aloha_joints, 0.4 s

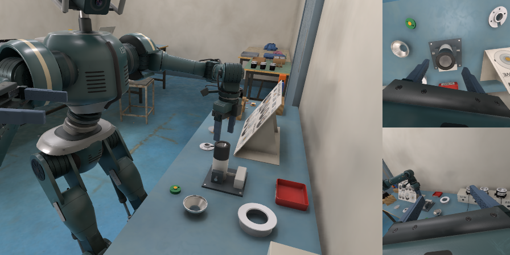R joints 3 34 59 135 -75 84 -20, 336 -337 401, 77 63 -7, 63 -77 5, 110. L joints 77 40 -71 100 -98 102 -130, 467 175 188, -1 0 -100, 13 99 0, 80. Torso joints 371. Base. Camera 763 -585 566, -45 79 -41, 86 51 5
[1.337, 0.695, -1.232, 1.746, -1.706, 1.788, -2.261, 0.73, 0.045, 0.585, 1.033, 2.353, -1.306, 1.462, -0.347, 1.00, 0.371, 0.000, 0.000, 0.000]

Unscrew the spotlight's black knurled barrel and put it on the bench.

[1.280, 0.698, -1.262, 1.751, -1.767, 1.723, -2.256, 0.63, 0.045, 0.585, 1.033, 2.353, -1.306, 1.462, -0.347, 1.00, 0.371, 0.000, 0.000, 0.000]
